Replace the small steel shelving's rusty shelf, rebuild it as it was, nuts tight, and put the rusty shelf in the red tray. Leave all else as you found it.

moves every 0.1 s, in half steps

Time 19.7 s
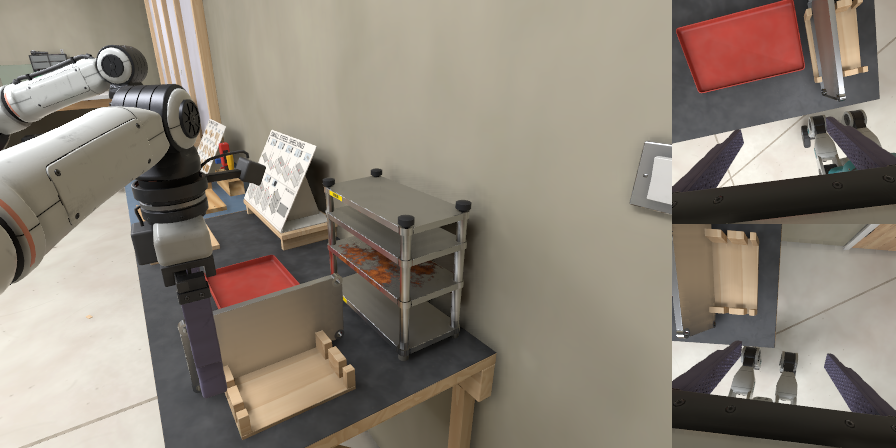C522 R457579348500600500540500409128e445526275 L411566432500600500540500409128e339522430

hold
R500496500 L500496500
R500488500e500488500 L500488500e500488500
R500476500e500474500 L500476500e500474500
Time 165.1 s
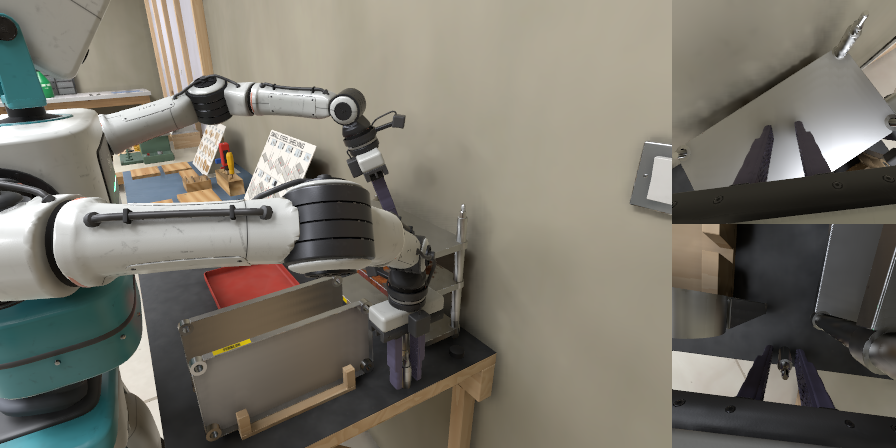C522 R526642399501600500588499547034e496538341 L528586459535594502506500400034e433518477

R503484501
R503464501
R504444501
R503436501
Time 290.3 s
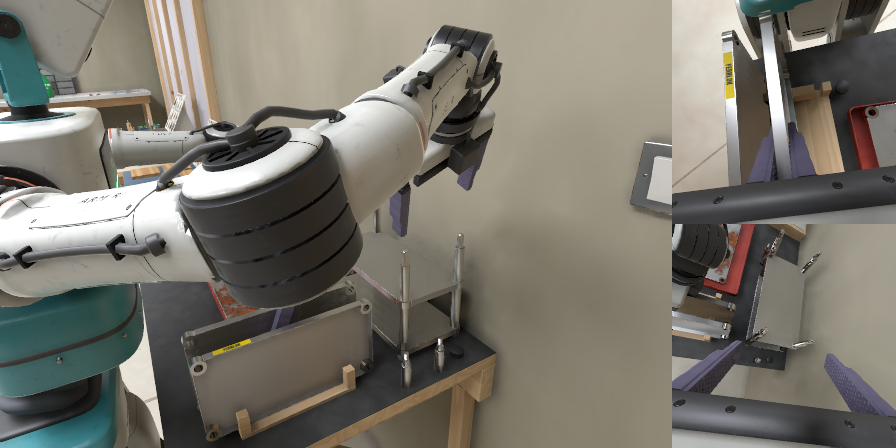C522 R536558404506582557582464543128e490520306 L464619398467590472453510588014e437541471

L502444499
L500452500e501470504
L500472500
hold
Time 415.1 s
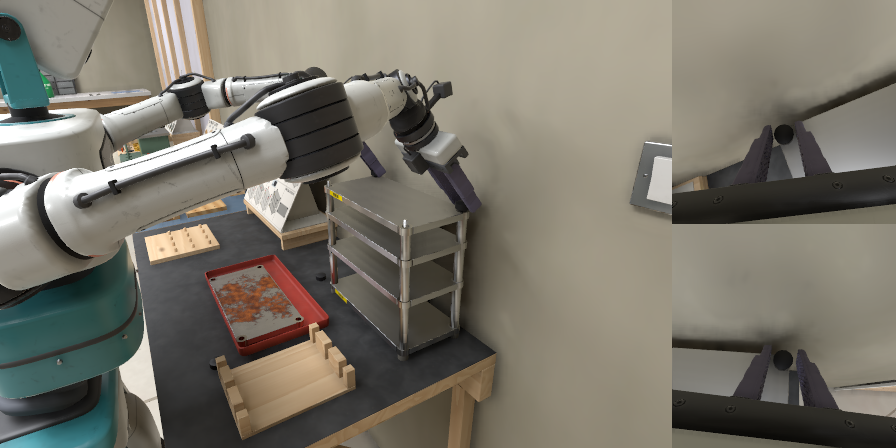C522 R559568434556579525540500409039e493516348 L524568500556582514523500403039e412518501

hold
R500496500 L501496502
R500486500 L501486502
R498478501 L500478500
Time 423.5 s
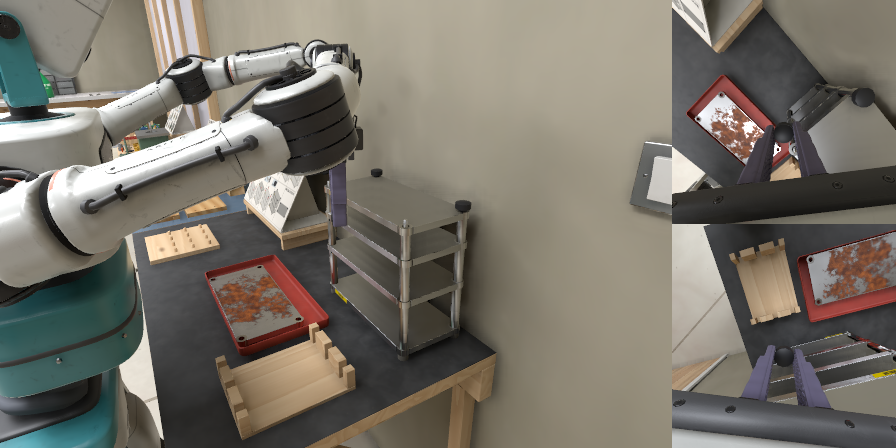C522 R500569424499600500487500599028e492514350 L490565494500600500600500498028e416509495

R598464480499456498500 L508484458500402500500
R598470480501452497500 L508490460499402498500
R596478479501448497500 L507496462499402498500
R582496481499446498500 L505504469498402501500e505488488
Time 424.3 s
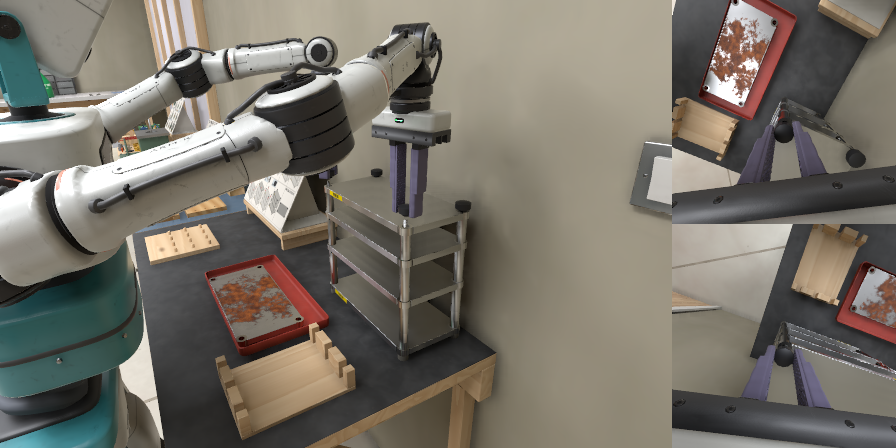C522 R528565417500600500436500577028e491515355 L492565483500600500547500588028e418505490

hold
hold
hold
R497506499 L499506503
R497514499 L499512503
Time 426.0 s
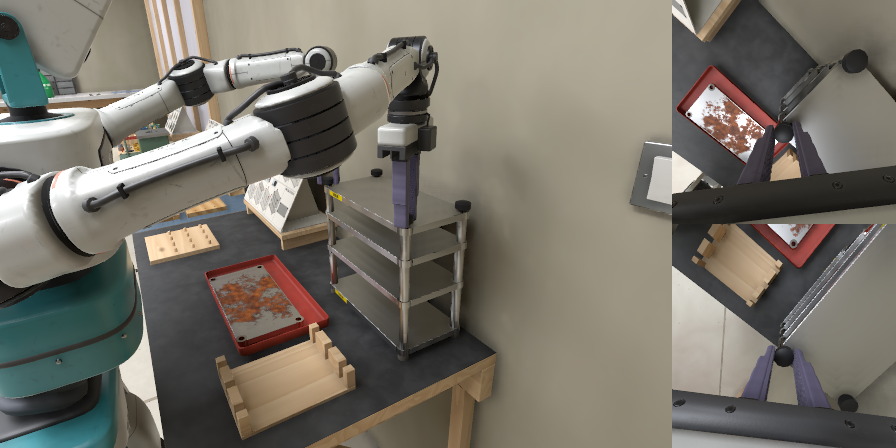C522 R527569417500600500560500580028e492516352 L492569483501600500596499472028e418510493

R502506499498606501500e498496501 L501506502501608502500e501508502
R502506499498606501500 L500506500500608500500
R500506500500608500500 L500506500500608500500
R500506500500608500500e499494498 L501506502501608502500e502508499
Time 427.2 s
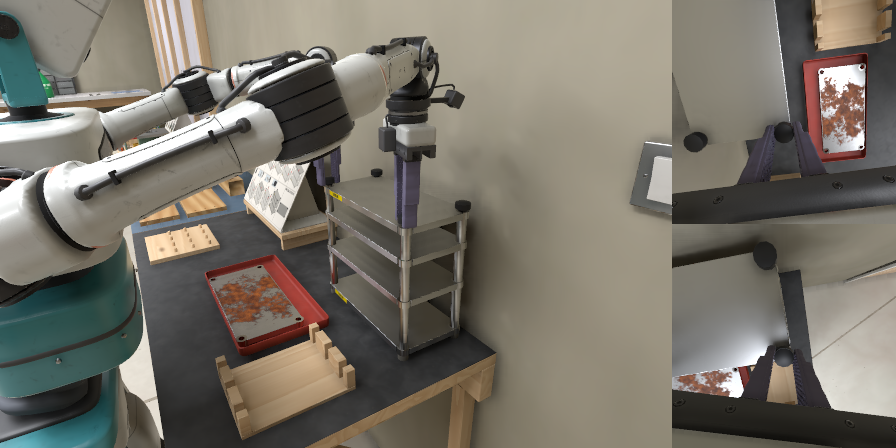C522 R527569417500600500507500400028e491512352 L492569483501600500408500461028e419516495

R499506498498606501500 L501506502501608502500
R499506498499606503500e496492501 L501504502503608501500
R500504500499606503500 L501504502500608500500
R500504500498606501500 L501504502500608500500
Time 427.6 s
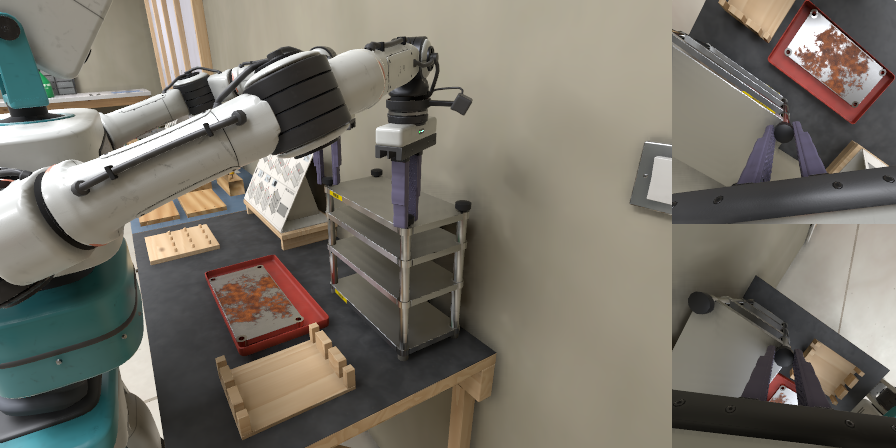C522 R527569417500600500433500426028e490510352 L492569483500600500409500541028e419516494

R499504498498608501500e496492501 L500504500500606500500e499504503
R499504498501608502500 L500504500500608500500
R500504500501606502500 L501504502500608500500
R500504500499598503500e495492506 L501504502500600500500e501502502
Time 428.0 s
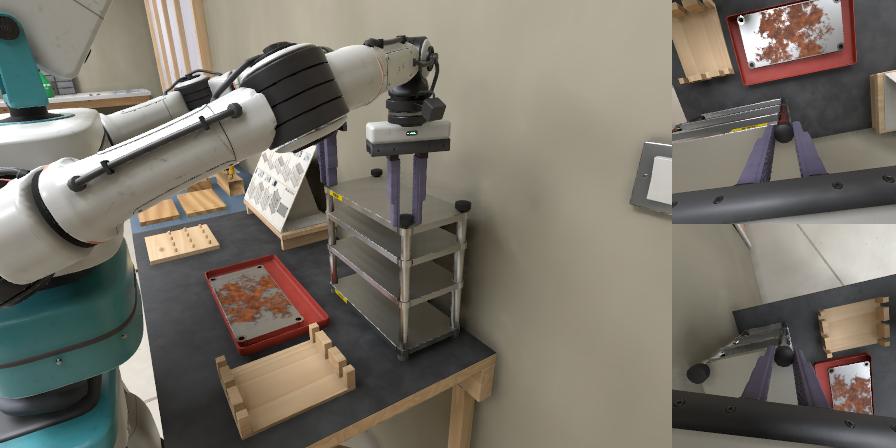C522 R527569417500600501400500497028e490509352 L492569484500600500467500594028e419518495

R500500500498560501500 L500500500500562500500
R500496500500522500500 L500496500500522500500
hold
hold
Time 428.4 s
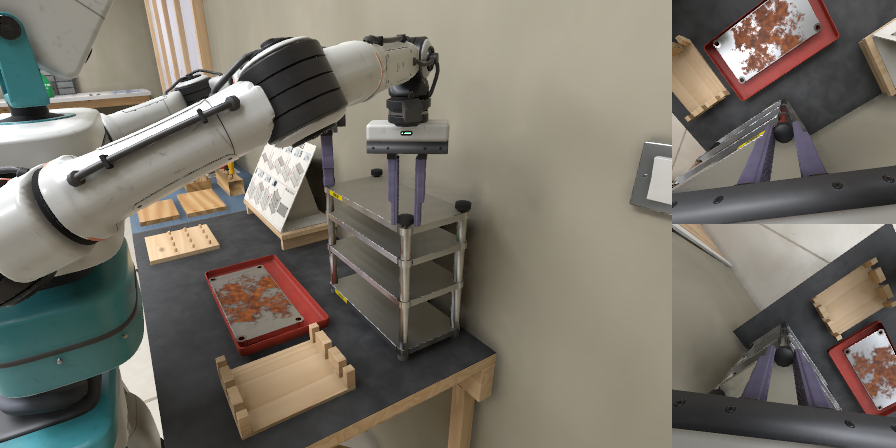C522 R527569417500600500403500525028e489508352 L492569484500600500494500600028e419517495

hold
R500498500 L500506500
R502500499 L500516500
L500526500
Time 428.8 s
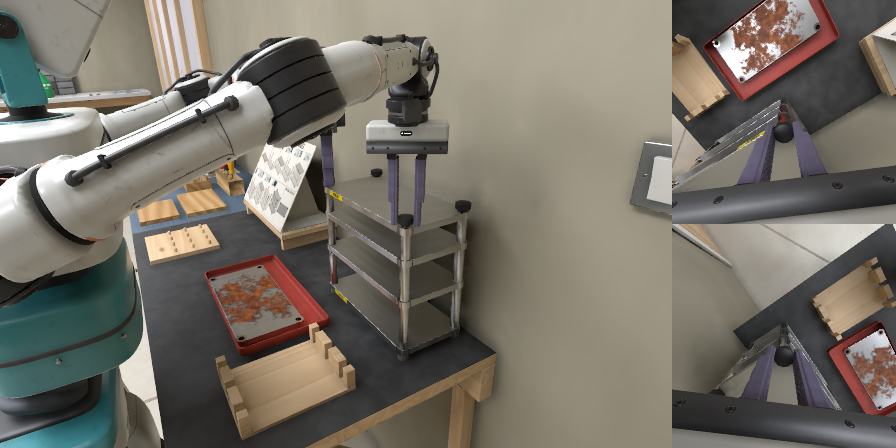C522 R527569417500600500403500525028e489508353 L492569483501600500494500600028e419517495

L500534500
L500536500
L498536501
hold
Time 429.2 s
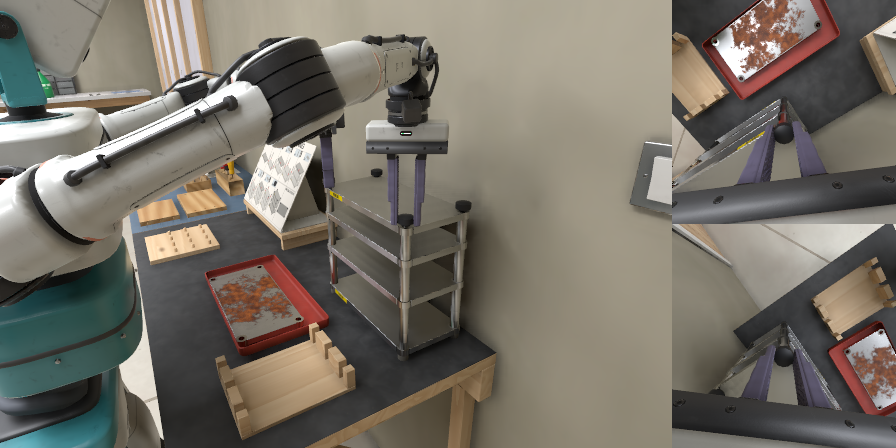C522 R527569417500600500403500525028e489508353 L492570483502600500494500600028e419518495

hold
L499516503
R503500501498500501511 L499504503499500504512
L499500503
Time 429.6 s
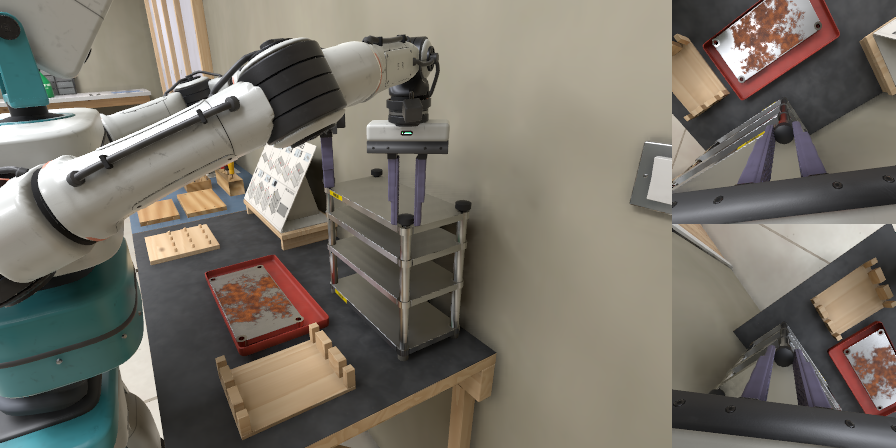C522 R528569417500600500403500525029e489508353 L492570484501600500494500600027e419518495

hold
hold
hold
hold
hold
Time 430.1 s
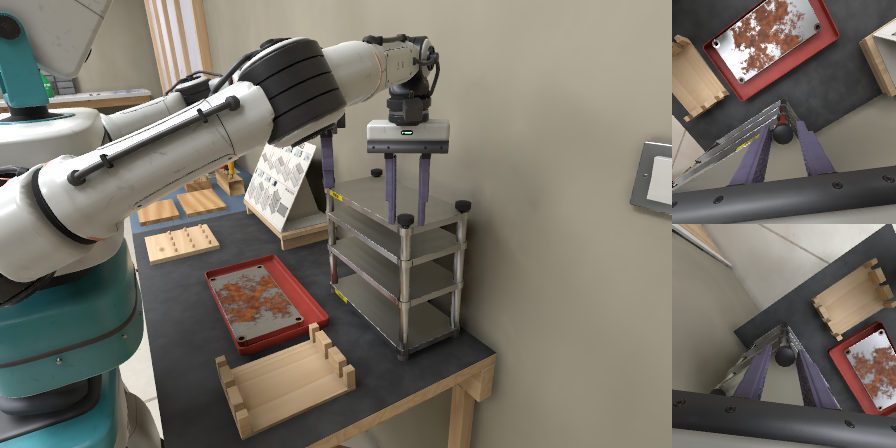C522 R528569417500600500403500525039e489508353 L492570484500600500494500600039e419518495

R500504500
R498506501500492500500 L501498497500492500500
R498504501501454502500 L501498497500454500500
R500500500501414502500 L500500500500414500500e499492498
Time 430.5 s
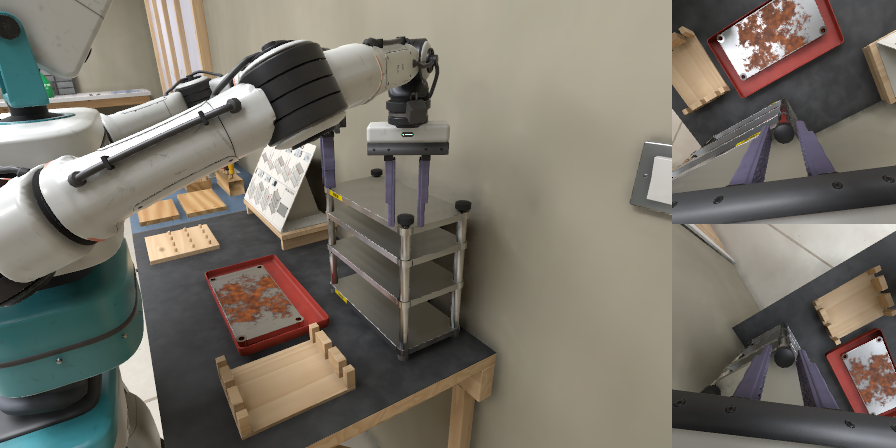C522 R527570417500600500400500509039e489509353 L492570483500600500479500598039e419518495

R500500500500398500500 L501502502500396500500
R500500500502394499500e503504497 L500500500500392500500
R500500500500392500500 L500500500500392500500
R500500500500394500500 L500500500500392500500
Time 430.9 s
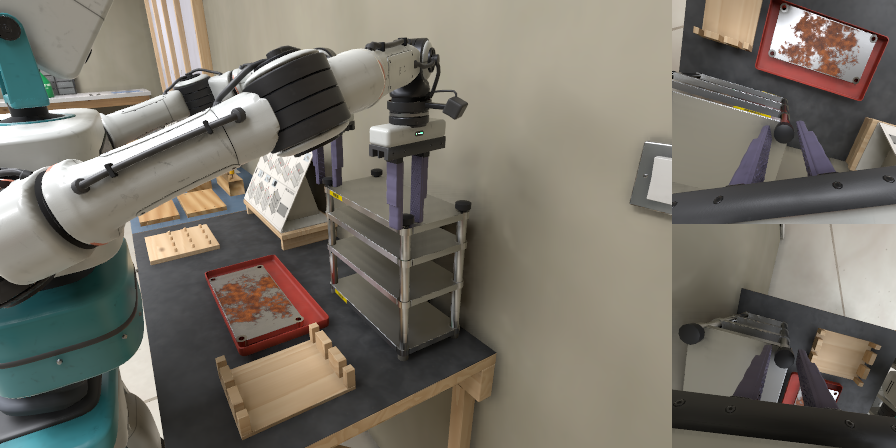C522 R528570417500600500424500435039e490510353 L492570483500600500415500552039e419517494

R501502502500394500500e503506501 L500500500500392500500e497492499
R500502500500394500500 L498502501500392500500
R498500501500394500500 L499500498500392500500
R500500500500394500500 L500500500500392500500e501492497
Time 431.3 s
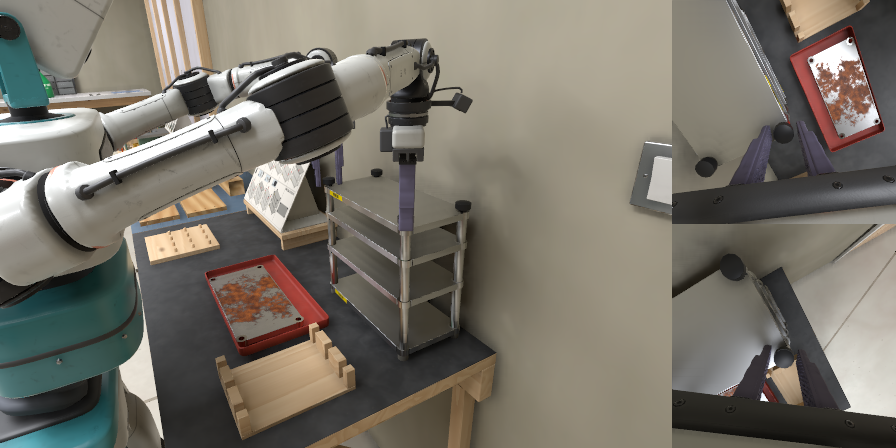C522 R527570417500600500495500400039e491512352 L492570483500600500404500472039e419516495

R502500499500392500500 L500500500500392500500
R500500500500392500500e500502500 L500500500500392500500
R500500500500394500500 L500500500500392500500
R500500500500394500500 L500500500500392500500e499490496
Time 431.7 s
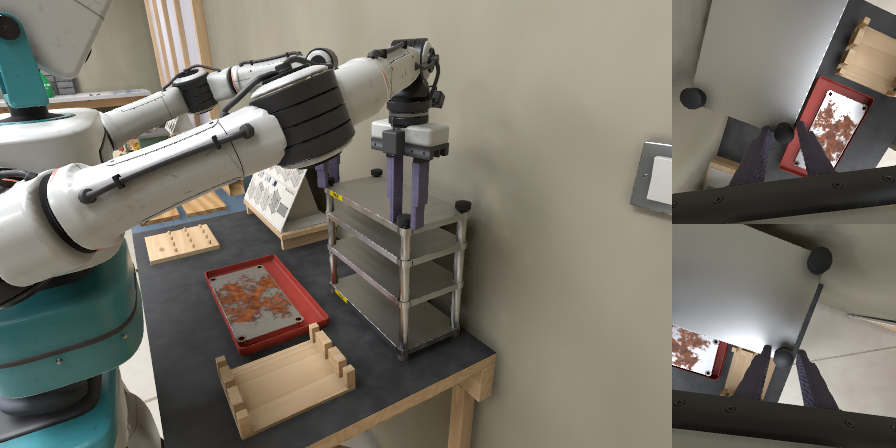C522 R528570417500600500570500429039e491513352 L492570483500600501456501410039e419514494

R500502500500394500500 L500500500500392500500
R500500500500394500500e500502500 L500500500500392500500
R500500500500394500500 L500500500498392501500
R500500500500394500500 L500500500499394498500e497490499
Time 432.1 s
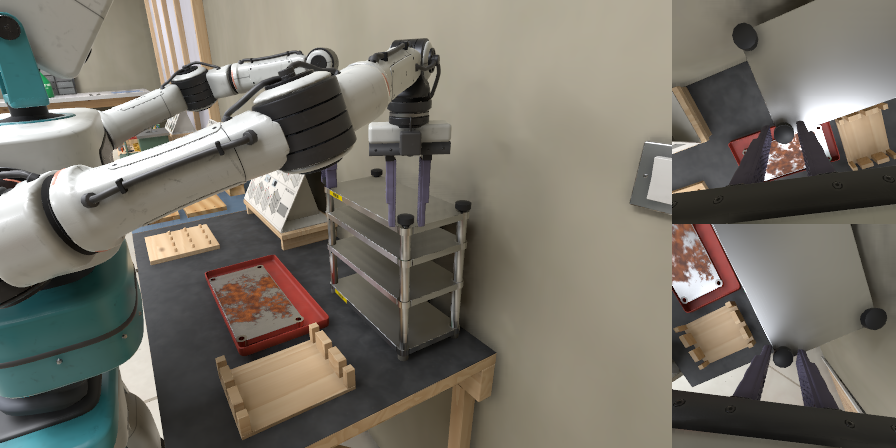C522 R528570417500600500600500502039e491515353 L492570484500600500537500407039e419513494

R500500500500394500500 L500500500500394500500
R500500500500394500500e500502500 L500498500500392500500
R500500500500392500500 L500500500500392500500
R500500500502392499500 L500502500499392498500e497488499
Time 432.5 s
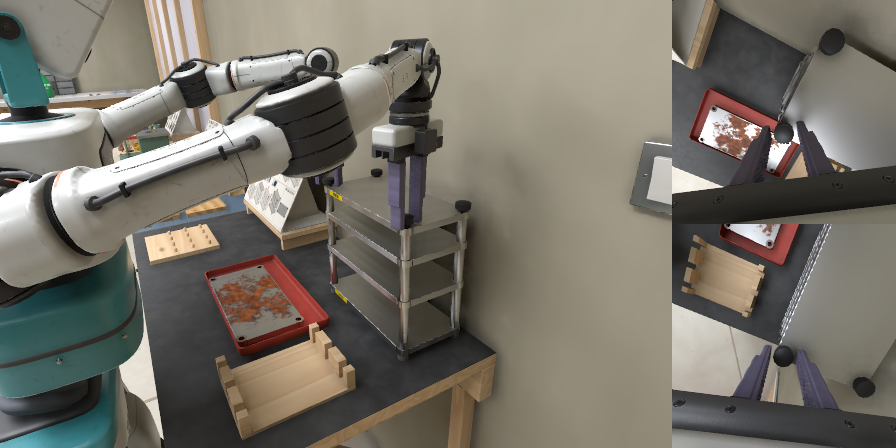C522 R528570417499600500566501575039e492516353 L492570483500600501593501464039e418511493

R500500500502394499500 L500502500499392498500
R500500500500394500500 L500498500500392500500
R500502500500394500500e499500503 L500500500500392500500e499490496
R501500502500402500500 L500500500500400500500
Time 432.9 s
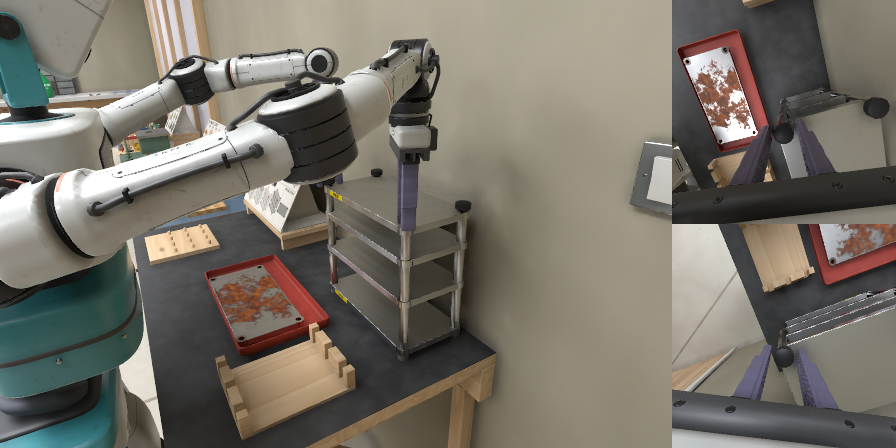C522 R527570417499600500491500600039e492517353 L492570484500600500590500545039e418509492

R500498500500440500500 L499500498499438498500
R500502500500478500500
L501500502500498500500
R500500500500500500461 L500500500500500500461
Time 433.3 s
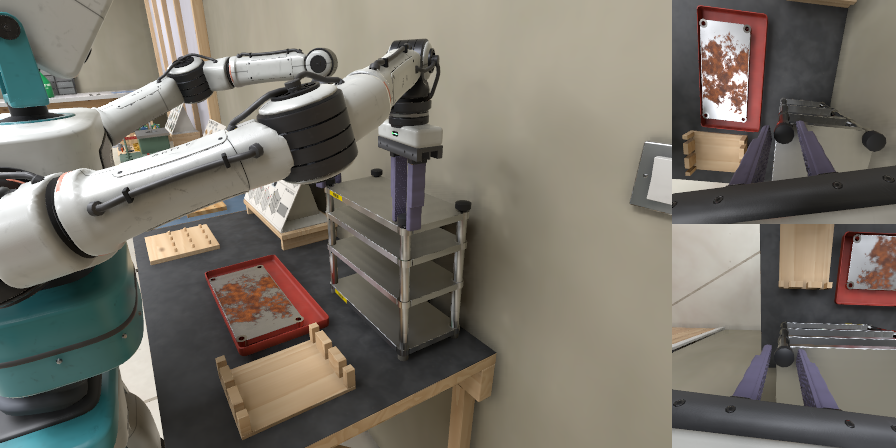C522 R528570417500600500464500593039e492517353 L492570484500600500574500567039e418508492

L499500498
hold
hold
hold
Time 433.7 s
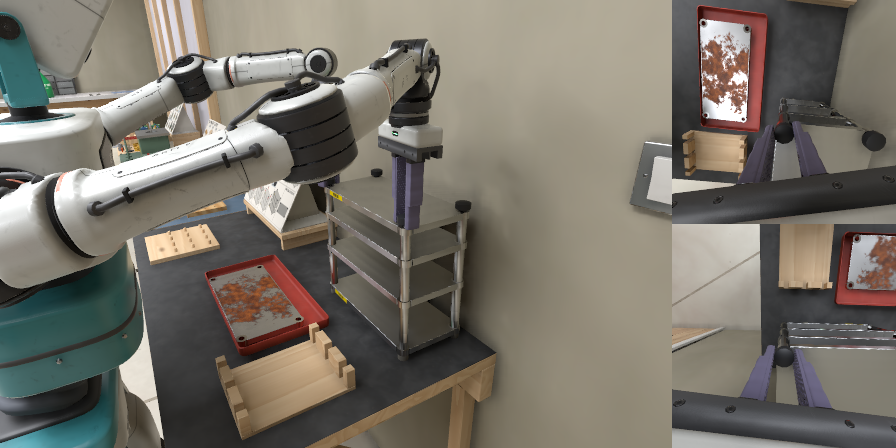C522 R528570417500600500464500593029e492517353 L492570483500600500574499567028e417508492

hold
R500500500500508500500 L500500500500508500500
R500500500500546500500 L500500500500546500500
R500500500500586500500 L500500500500586500500e503504501
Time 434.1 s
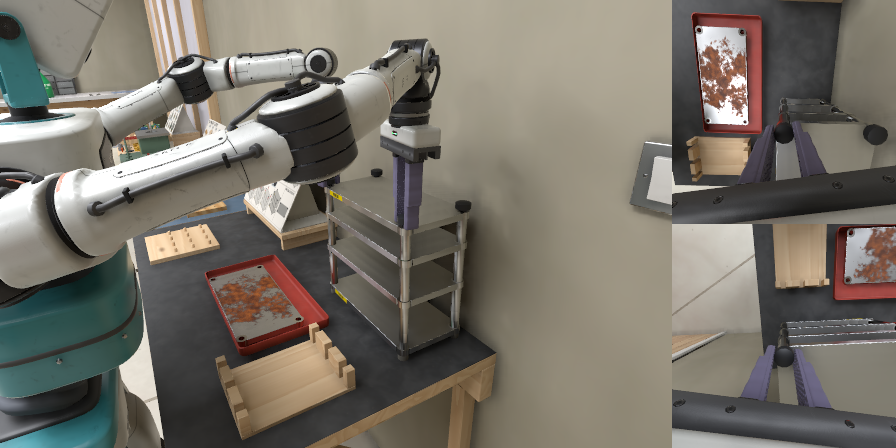C522 R528570417500600500479500598029e492517353 L492570483500600500583500555028e418509493

R500500500500604500500e499494496 L500500500500604500500
R500500500500606500500 L500500500501608502500
R500500500500606500500 L500500500501608502500
R500500500499608498500e497492499 L500500500500608500500e501508504
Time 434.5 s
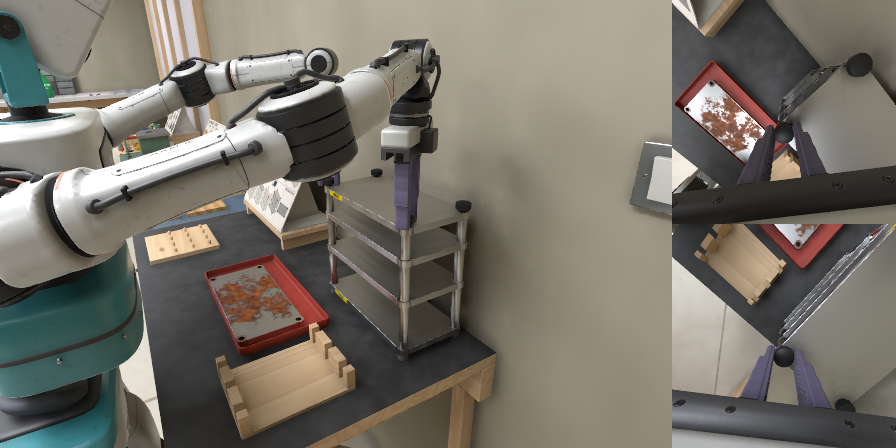C522 R528570417499600500555500583029e492517353 L492570483500600500597500478028e418511493

R500500500499608498500 L500500500500608500500
R500500500500606500500 L500500500500608500500
R502498499500606500500e498492501 L500500500500608500500e503506501
R501498502500606500500 L500500500500608500500
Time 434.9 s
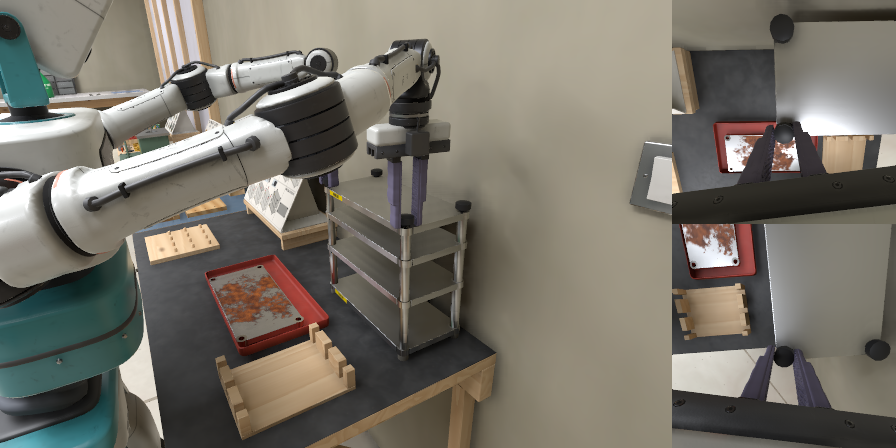C522 R527570417499600500599501516029e492515352 L492570483500600500549500413028e418512494

R501498502500606500500 L500500500500608500500
R500498500500608500500e496492501 L500500500500608500500e503502501
R502498499499608498500 L500500500500608500500
R502498499500606500500 L500500500502608499500
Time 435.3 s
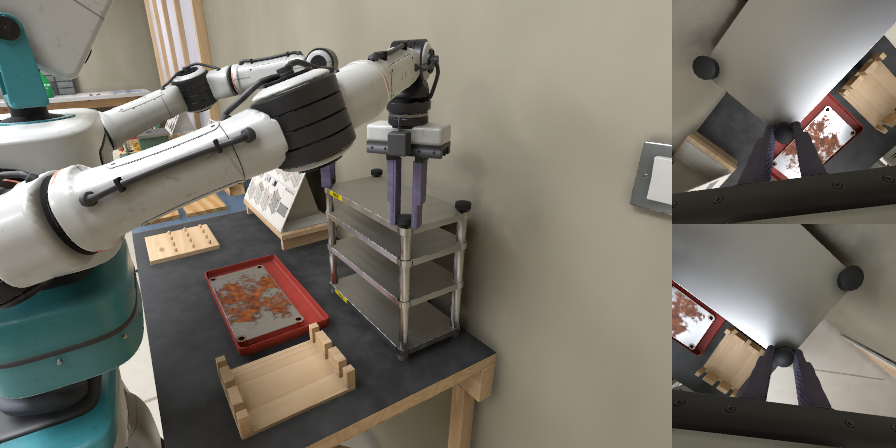C522 R527570417500600500579500439029e491514352 L492570483500600500469500405028e418514494

R503498501500606500500e497490503 L500500500502608499500
R503498501498608501500 L500498500500608500500
R502498499500608500500 L501498502500608500500e502502499
R502498499499606498500 L500498500500608500500
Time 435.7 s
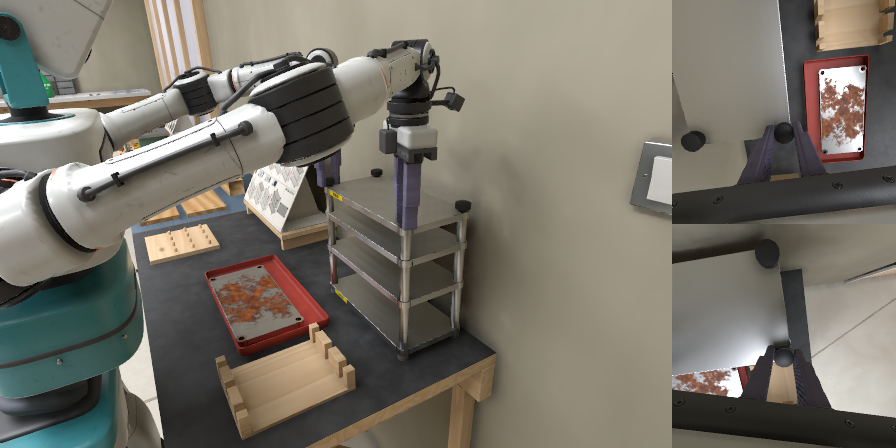C522 R527570417500600500509500400029e491512352 L492570484500600500409500459028e419515494

R502498499500606500500e499492503 L500498500500608500500
R502498499500608500500 L500498500500608500500
R502498499500608500500 L500498500500608500500e500502500
R502498499500606500500e495488504 L500498500500608500500
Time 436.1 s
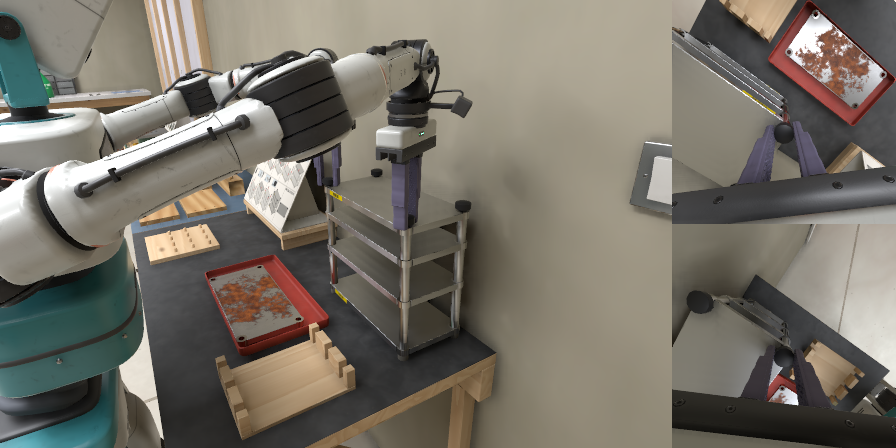C522 R527570417500600500434500425029e490511352 L492570484500600500408500539028e419517494

R502498499498606501500 L500498500500608500500
R502498499498606501500 L500498500500608500500
R501498497500606500500e496488501 L500498500500608500500e499500503
R499498498500600500500 L500498500500602500500
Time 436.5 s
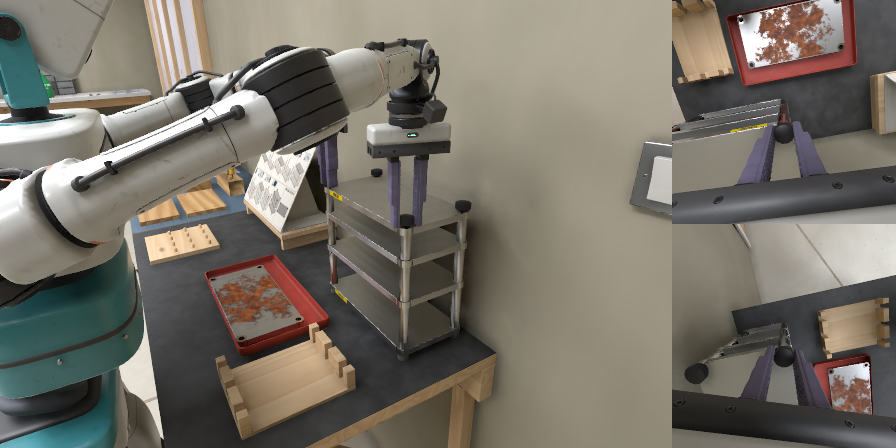C522 R528570417500600500400500497029e489509353 L492570484500600500467500594028e419518495

R499498498500562500500 L500498500500562500500
R500498500500522500500 L500498500500520500500
hold
hold
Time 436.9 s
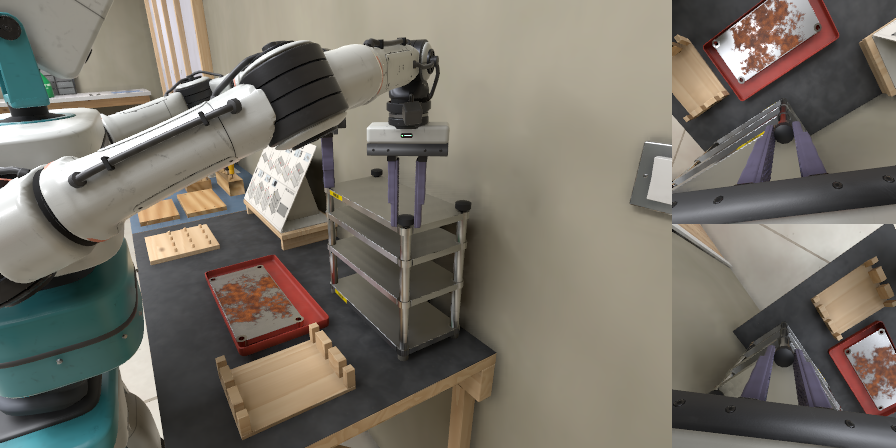C522 R528570417500600500403500525029e489508353 L492570484500600500494500600028e419518495

hold
hold
R500496500
L498496501
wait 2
R499496498500500500510 L500496500500502500511
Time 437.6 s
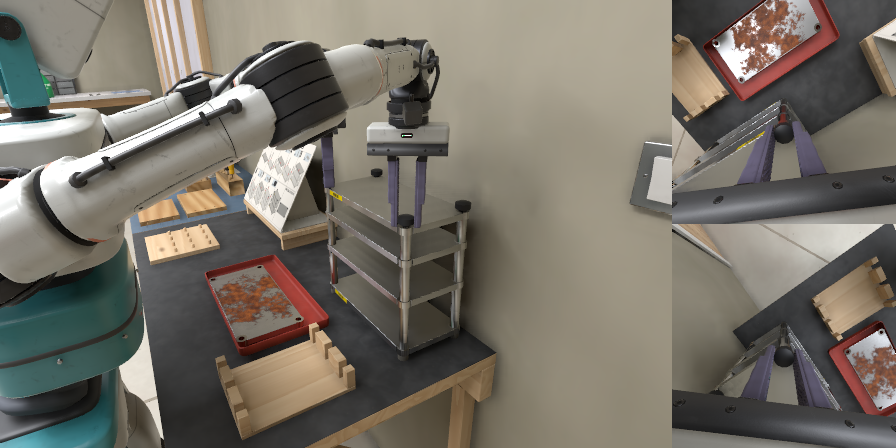C522 R528570417500600500403500525029e489508353 L492570484500600500494500600028e419518495

hold
hold
hold
R498500501
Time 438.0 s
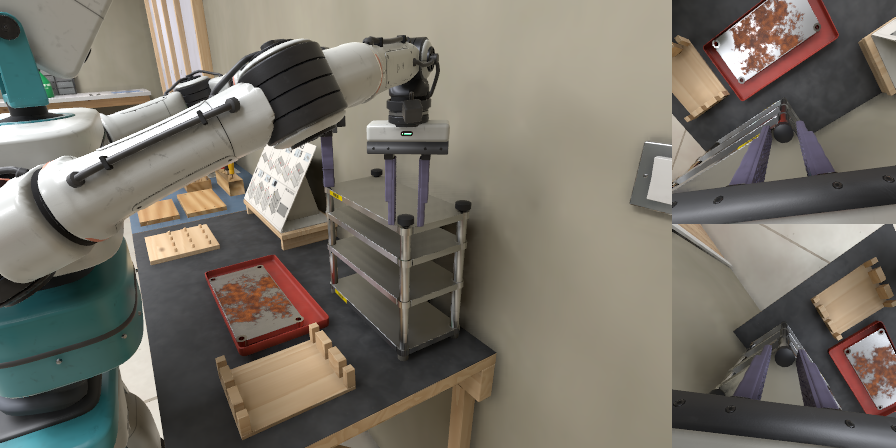C522 R528570417500600500403500525039e489508353 L492570484500600500495500600039e419518495

hold
R500502500500474500500 L500502500500476500500
R500500500500430500500 L500500500500434500500
R500500500500400500500e503506501 L500500500500406500500e497492499
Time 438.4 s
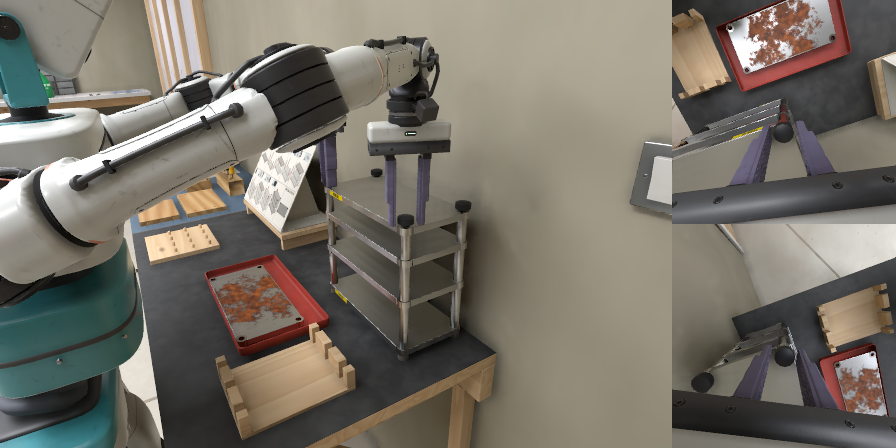C522 R528570417500600500401500490039e489509353 L492570484500600500462500593039e419518495

R500502500500392500500 L500500500500398500500
R498500501500392500500 L500500500500396500500
R500500500500392500500e503506501 L500500500500396500500e498494501
R500500500500392500500 L500500500500398500500
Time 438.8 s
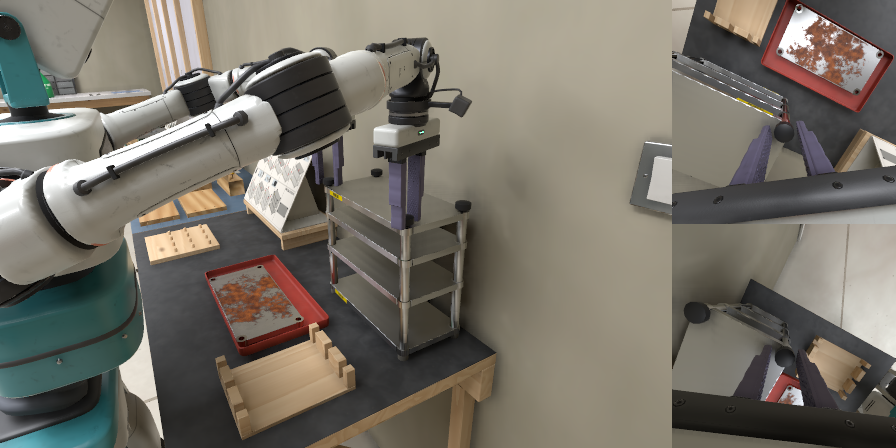C522 R528570417500600500441500420039e490511353 L492570484500600500408500538039e419516494

R500500500500392500500 L498500501500398500500
R499502498500390500500e501506502 L499500498500396500500e498492501
R500500500500390500500 L500500500500396500500
R500498500500392500500 L500498500500398500500
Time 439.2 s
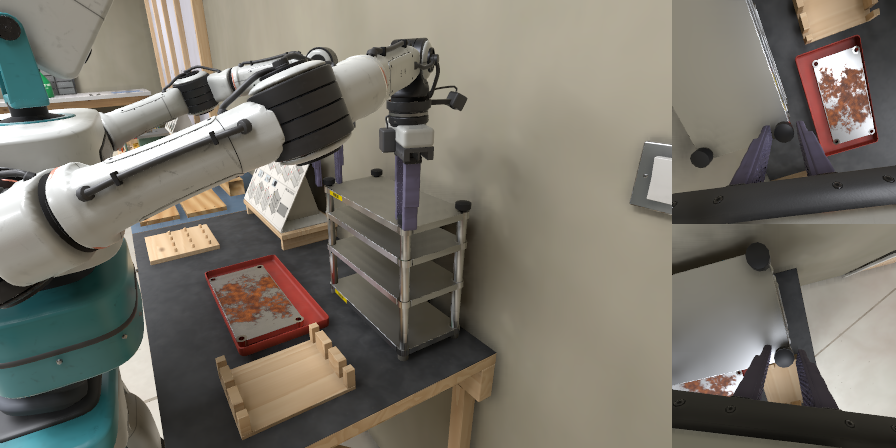C522 R527570417500600500520500402039e491512352 L492570484500600500408500461039e419515494

R500500500500392500500 L500500500500398500500e499494498
R500502500500392500500 L500502500500396500500
R500500500500392500500e501502502 L499500498500396500500
R502500499500392500500 L500500500500398500500
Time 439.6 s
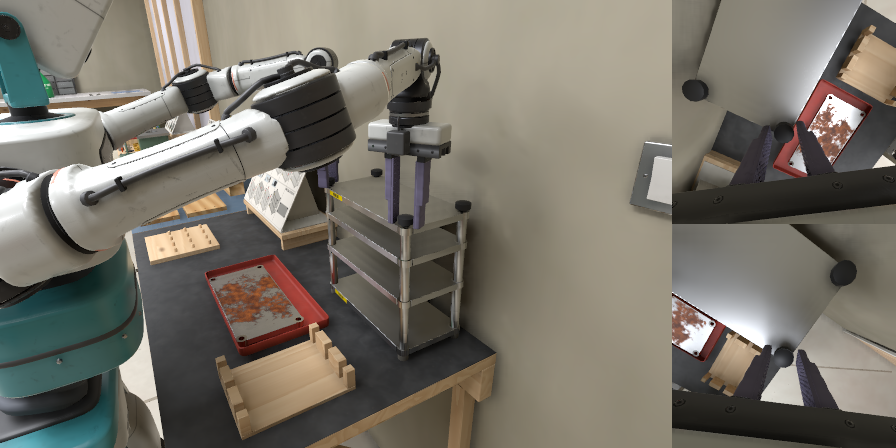C522 R528570417499600500586501449039e491514353 L492570483500600501463501407039e419514494

R500500500500392500500 L500498500500398500500e497490497
R500500500500390500500 L500500500500396500500
R500500500500390500500e499504498 L500500500499396498500
R500500500502392499500 L500500500499398498500
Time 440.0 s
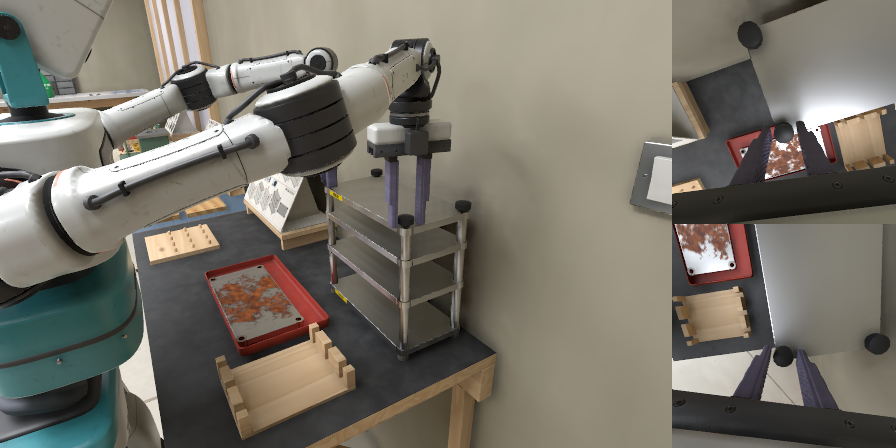C522 R528570417499600500595501530039e492515353 L492570484500600501541500409039e418513494

R500498500502392499500 L498500501498398501500e499490496
R500500500500392500500 L500500500498396501500
R500500500500392500500e499498503 L500498500500396500500
R500500500500392500500 L500500500500398500500
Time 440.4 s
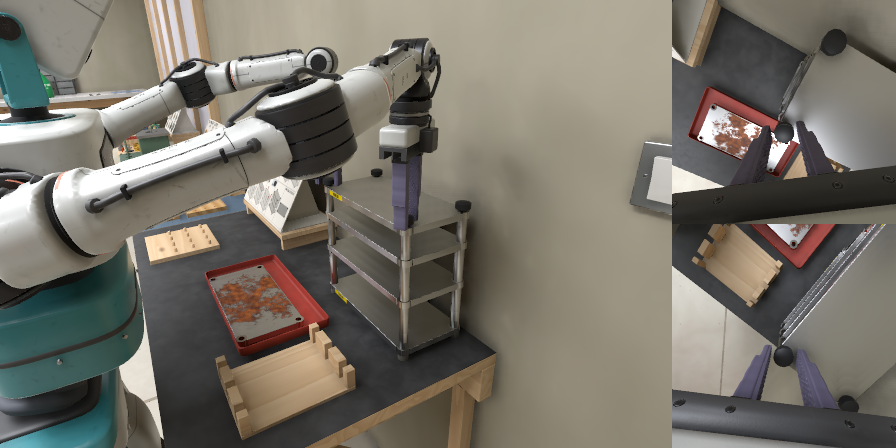C522 R527570417499600500542501591039e492516353 L492570484500600500594500465039e418511493

R500500500502392499500 L500500500500398500500
R500500500502390499500 L500500500500396500500e497488497
R500500500500390500500 L500500500500396500500
R500500500500392500500e499498503 L500500500500398500500
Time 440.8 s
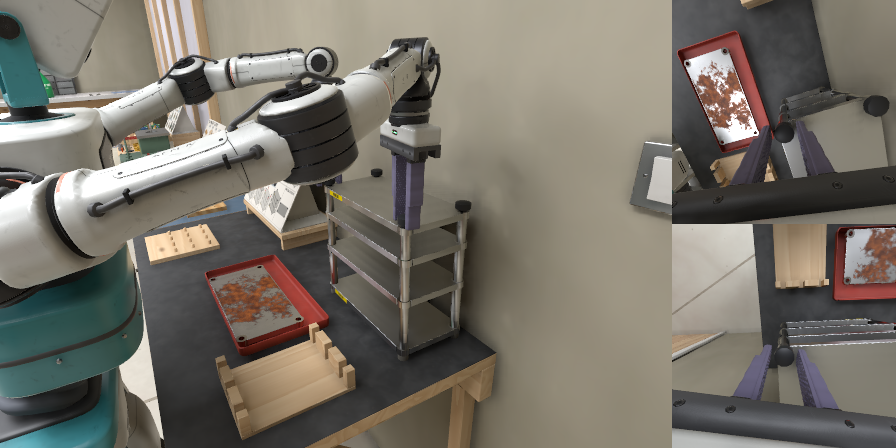C522 R527570417499600500461500592039e492517353 L492570483500600500591500542039e418509492

R501502502500392500500 L500500500499398498500
R500500500502416499500 L500500500501420497500e497488499
R500500500500460500500 L500500500500462500500
hold
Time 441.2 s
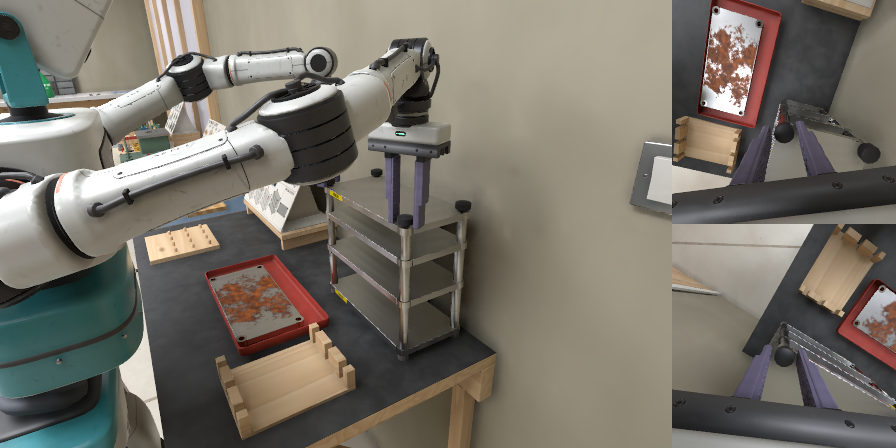C522 R528570417500600500422500563039e492517353 L492570483500600500562500578039e417507492

hold
R500500500500502500461 L501500502500502500461
hold
hold
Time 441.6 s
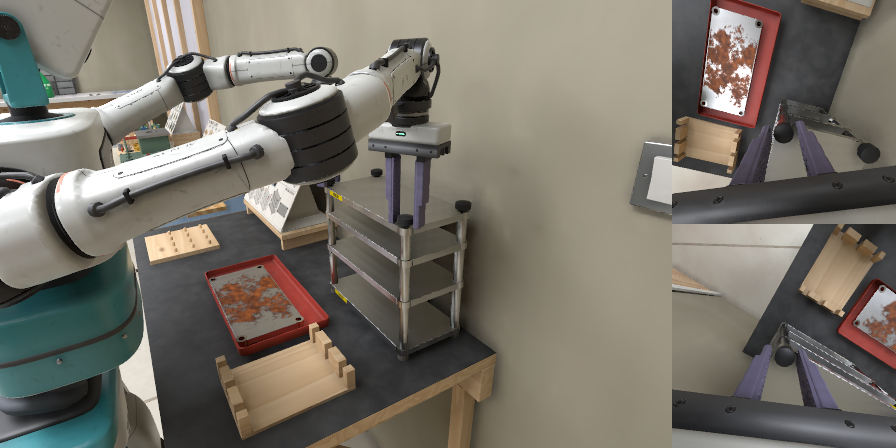C522 R528570417500600500423500563029e492517353 L492570484500600500563500578039e418507492

hold
R500500500
hold
R500500500500524500500 L500500500500522500500
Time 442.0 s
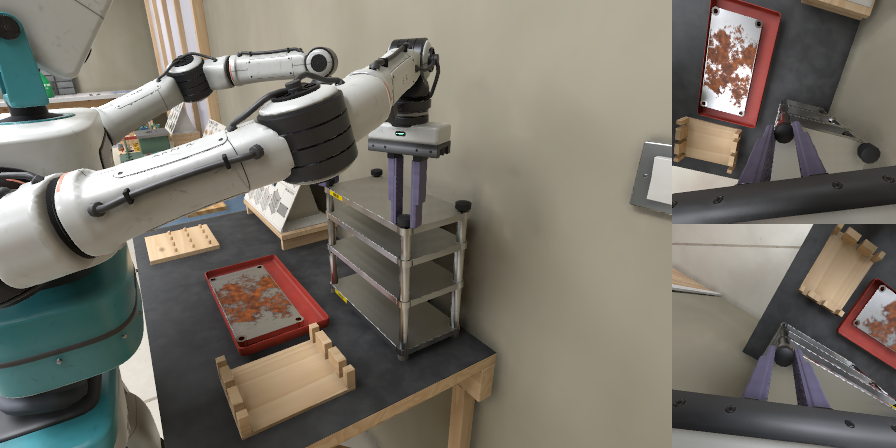C522 R527570417500600500424500565027e492517353 L492570484500600500565500576027e418507492

R500500500500568500500 L500500500500564500500
R500500500500598500500 L500500500500594500500
R500500500500608500500e499492496 L500500500500602500500e501506502
R500500500500610500500 L500500500500604500500
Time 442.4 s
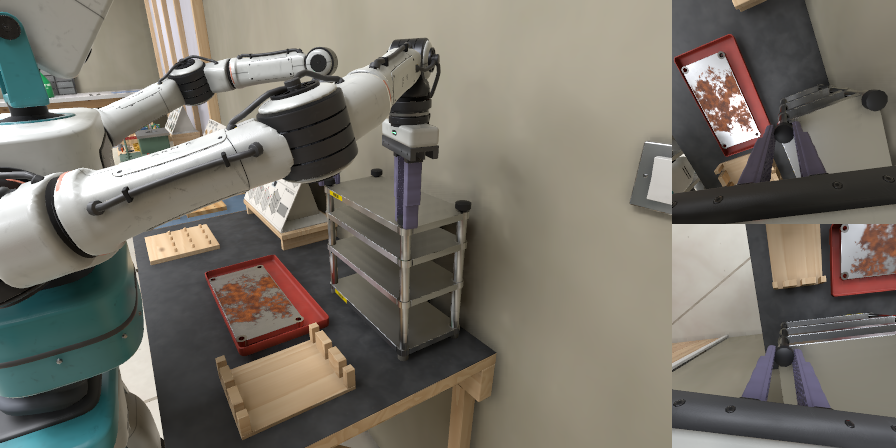C522 R528570417500600500488500599027e492517353 L492570484500600500599500517027e418509493

R500500500500608500500 L500500500500604500500
R500500500500608500500 L500500500501604502500e502506499
R500500500499610498500 L500500500501602502500
R500500500499610498500e497490499 L498500501500602500500
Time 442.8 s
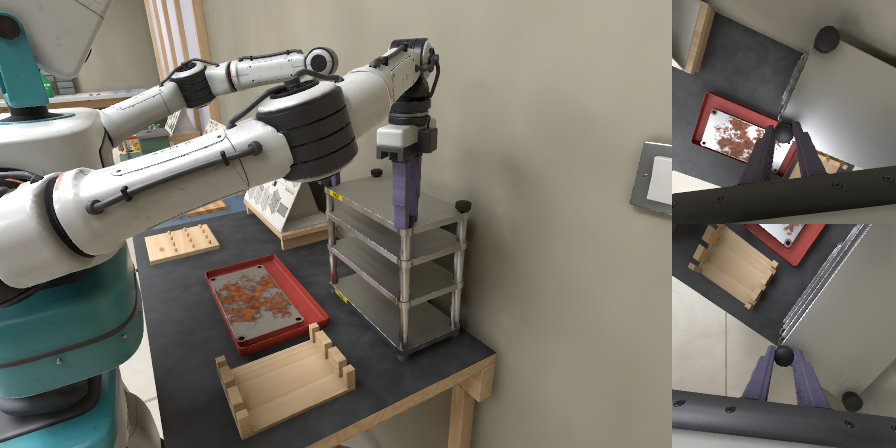C522 R527570417500600500565500576027e492517353 L492570484500600500581500442027e418511493

R500500500500608500500 L498500501500604500500
R501500502500608500500 L500500500501604502500e501504497
R500500500500610500500 L500500500503602501500
R500500500500610500500e500494500 L498500501502602499500
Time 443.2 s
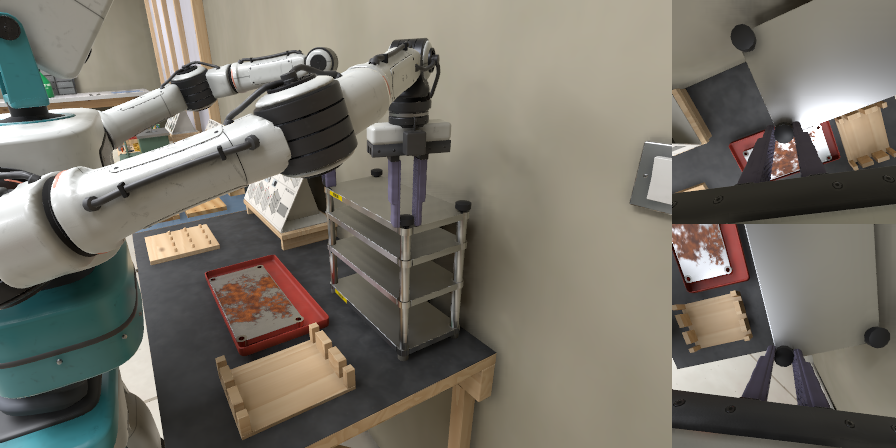C522 R527570417500600500600500502027e492515352 L492570483500600500516500401027e418513494

R501500502500608500500 L498500501500604500500
R501498502498608501500e495492504 L500500500501604502500
R500498500500608500500 L500500500503604501500
R500498500500608500500 L499500503502604499500e501502502
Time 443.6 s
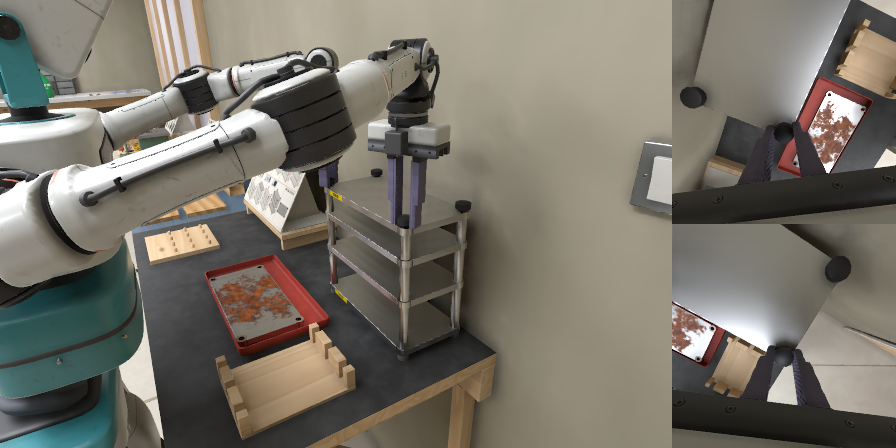C522 R527570417500600500569500428027e491514352 L492570483500600500440500420027e419515494

R503498501498610501500 L499500503500602500500
R501498502498610501500e493488504 L499500503500602500500
R500498500500608500500 L501500502502604499500
R502498499500608500500 L501500502502604499500e500500500
